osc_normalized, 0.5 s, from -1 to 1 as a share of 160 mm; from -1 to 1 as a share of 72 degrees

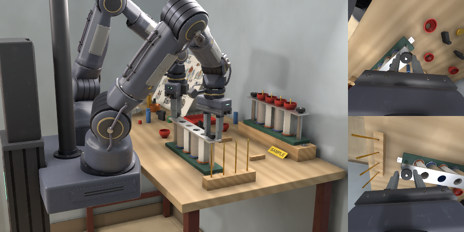R 404 -156 130, 0 0 -100, -30 95 0, 39. L 399 124 131, 0 0 -100, 73 68 0, 30. Base. Camera -245 -1334 549, 39 89 -26, 92 -40 0

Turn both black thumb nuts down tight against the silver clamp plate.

[-0.004, 0.003, 0.001, 0.000, -0.002, 0.001, 1.00, 0.000, 0.000, 0.000, 0.000, 0.000, 0.000, 1.00, 0.000, 0.000, 0.000]
